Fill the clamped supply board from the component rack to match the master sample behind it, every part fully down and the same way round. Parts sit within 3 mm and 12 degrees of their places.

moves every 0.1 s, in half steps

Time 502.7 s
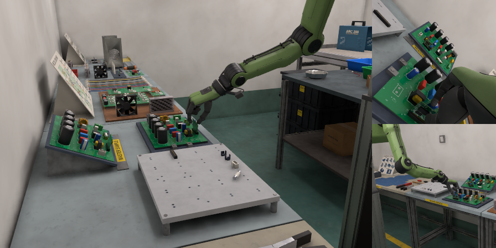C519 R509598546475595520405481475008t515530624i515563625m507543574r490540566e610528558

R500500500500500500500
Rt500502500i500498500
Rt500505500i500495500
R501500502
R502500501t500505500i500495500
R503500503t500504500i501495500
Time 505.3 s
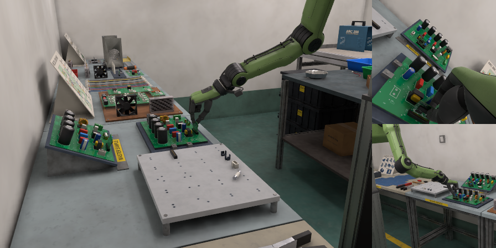C519 R510598547476596513404478484000t515539624i517553625m507545562r490543555e611528559

R501500502498502501500
R498500501
hold
Rt504518493i503483493
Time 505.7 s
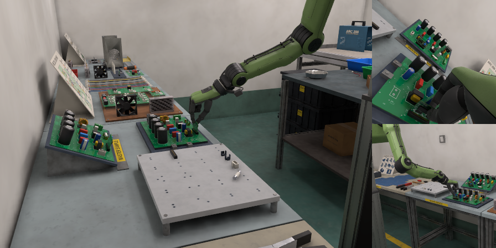C519 R510598547476596513404478485000t515539624i517553625m507545562r490543555e611528560

Rt506526488i505475487m500500501r500500501
R500500500t506528486i505472485
hold
Rt504526487i505473485
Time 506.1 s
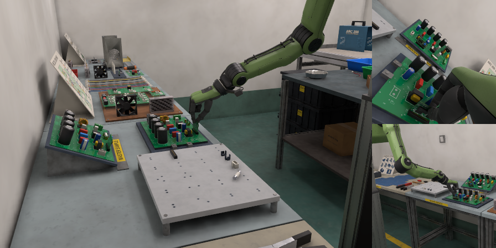C519 R510598547476596513404478485000t514542623i517552625m507545563r490543556e611527560

R500504500500500500500m500500499r500500499
R500506500
R501508502
R502510501
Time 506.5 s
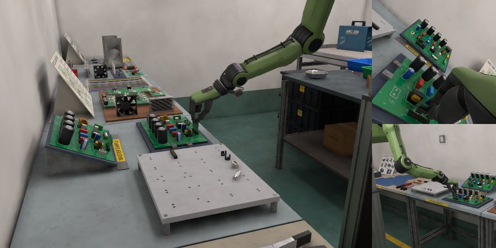C519 R511598547476596513404478485000t514542622i517552625m507545562r490543555e611528559

R502512501
R502514501
R501516504
R501518504
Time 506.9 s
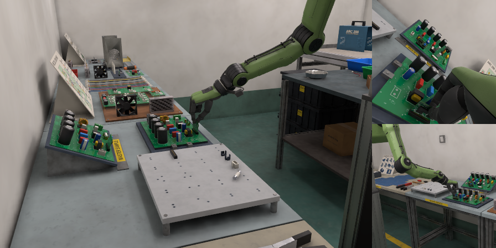C519 R511599547476596513404478485000t513543622i517552625m507545562r490543555e611528559

R501520504t506524488
R501522504
R502524506
R502526506
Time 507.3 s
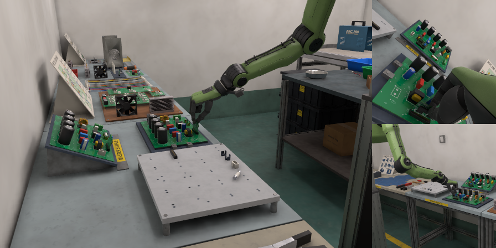C519 R511599547475596512404477485000t513543622i517553625m507545562r490543555e611528559

R502528508
R502530508
R500528508
R496504501500500500500
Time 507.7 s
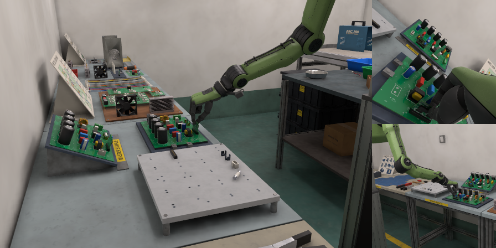C519 R511600548475596512404477485000t513543622i517553625m507545562r490543555e611528559

R498502501501500498500
hold
hold
hold
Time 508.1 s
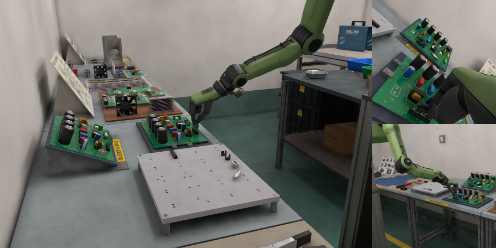C519 R511599548476596513404478485000t514542622i517552625m507545562r490543555e611528559

hold
R500504500t504522490i505475487
R500502500t502511496i502488495
R500500500t500499500i500501500
R502498499t500498500i500502500
R500492500t500497500i500503500
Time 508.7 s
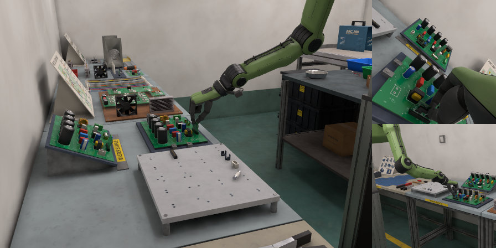C519 R511599548476596513404478485000t513541622i517555625m507545562r490543555e611528559

R500484500t500496500i500503500
R500474500t501489501i499510500m500500502r500499503
R499470498t501489501i499510500m500497505r500497506
R499478498500500500500i499508500m500499505r500497507
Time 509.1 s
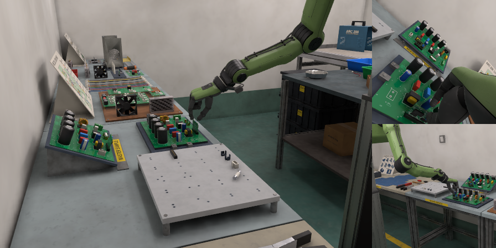C519 R511595548476596513404478485007t514532623i516563625m507545565r490542558e612526562

Rt501496501i499503500m500499507r500498506
Ri499501500r500500505
Rm499500505
R501500502t500496500i500504500
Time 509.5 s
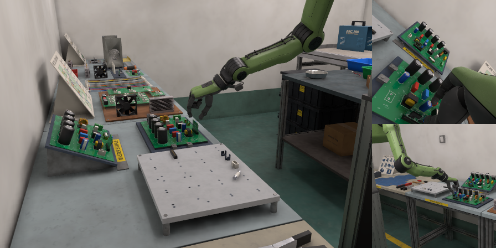C519 R510593548476596513404478485012t515527624i515566625m507543571r490540565e612526562

R510498507501496502500t500495500i500505500m500500502
R523494516503492503500m500500502
R543494525505488503500
R556494530505484503500
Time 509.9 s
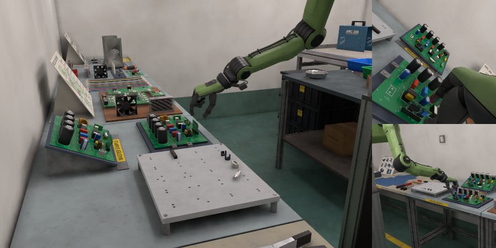C519 R515592551474595514405477480019t515523624i515571625m506543574r490540566e616523567

R568496533504480501500
R571498532504480499500
R574502533501480498500
R578504534500482494500
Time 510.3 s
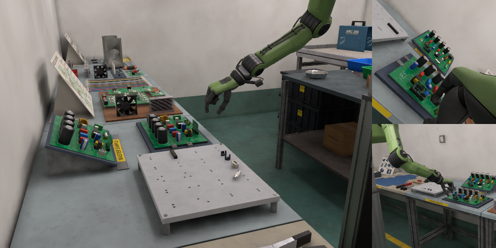C519 R529592557472595513409478466020t515523624i515571625m506543574r490540566e624513579

R583506537502482491500
R586508538501480489500
R586504538501480489500
R585500536499480488500
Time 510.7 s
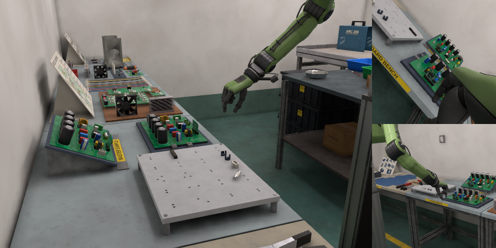C519 R547594565477597510413484453020t515523624i515571625m506543574r490540566e629501588

R582496531498480486500
R581494529498480484500
R582490524497480482500
R581488523497480482500
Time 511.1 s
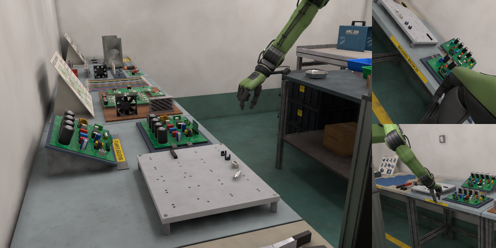C519 R564593571486599506419492441020t515523624i515571625m506543574r490540566e630488596

R573488523497482482500
R563490524498486484500
R547494520497490488500
R531496514498494492500
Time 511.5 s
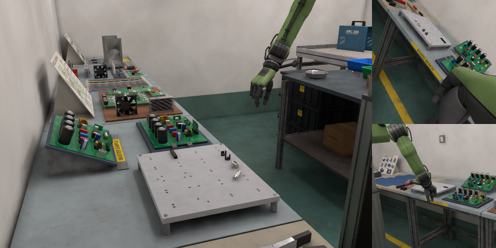C519 R578591575497600502426499433020t515523624i515571625m506543574r490540566e627478600

R517496508
hold
hold
hold
hold
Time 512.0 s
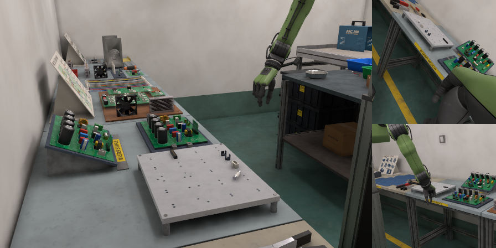C519 R580591576498600502426500432020t515523624i515571625m506543574r490540566e627477601

B500500504
B500500512
B500500522
R498500499 B500500531
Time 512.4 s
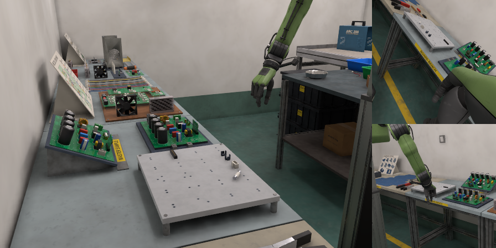C519 R577591575498600502429500430020t515523624i515571625m506543574r490540566e624477600

B500500539
B500500547
B500500555
B500500561
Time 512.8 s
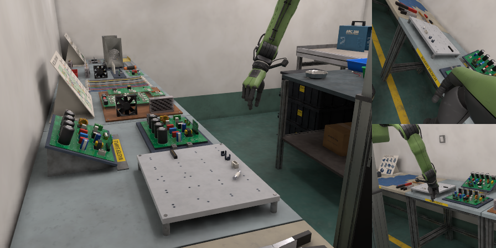C519 R566591565498600502438500421020t515523624i515571625m506543574r490540566e609477597

B500500567
B500500573
R498498498 B500500578
B500500581
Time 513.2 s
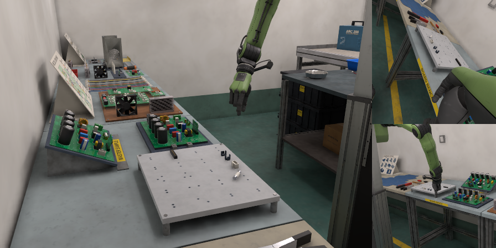C519 R551590548498600501456500410020t515523624i515571625m506543574r490540566e586477588

R500500498 B500500583
B500500585
R500500498500498500500 B500500586
B500500586
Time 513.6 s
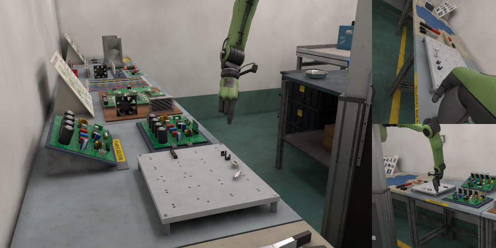C519 R538590524497600501479500402020t515523624i515571625m506543574r490540566e563477571

B500500585
B500500583
B500500580
B500500576
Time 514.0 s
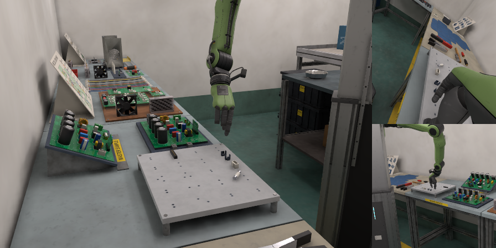C519 R532590498497600500504500400020t515523624i515571625m506543574r490540566e544477549

R502500501 B500500570
B500500565
B500500558
B500500551
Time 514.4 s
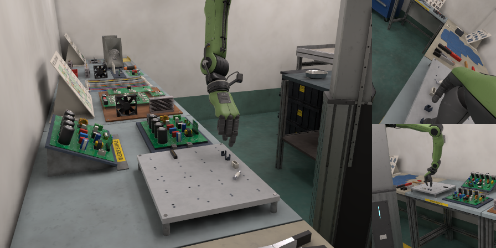C519 R532590477497600500523500403020t515523624i515571625m506543574r490540566e533477530

B500500543
R500500503 B500500536
B500500527
R500500503500502500500 B500500518
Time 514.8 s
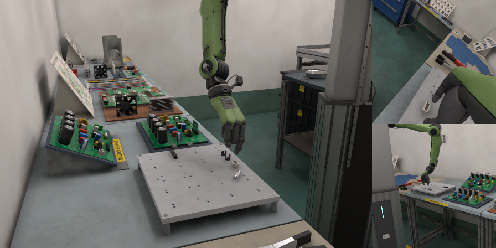C519 R533591465498600499533500406020t515523624i515571625m506543574r490540566e529477518

B500500508
hold
hold
R503504497498502504500 B500500500
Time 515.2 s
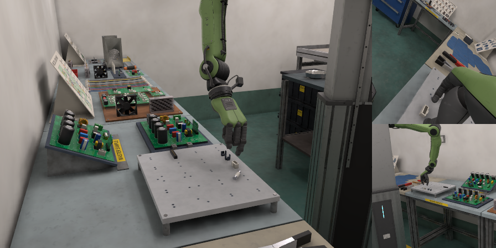C519 R534591464498600500534500406020t515523624i515571625m506543574r490540566e529477516

R505510496496502508500
R506516495496504511500
R506520495494504512500
R506522495496504514500
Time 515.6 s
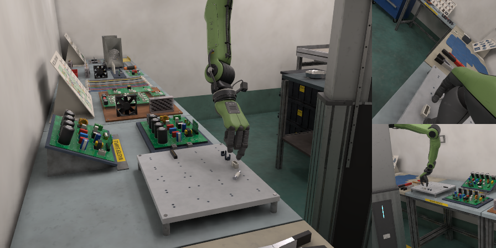C519 R534594462491600497532500405020t515523624i515571625m506543574r490540566e533482520

R505522493496504514500
R505520493496504511500
R503518495499504508500
R502512496499502506500
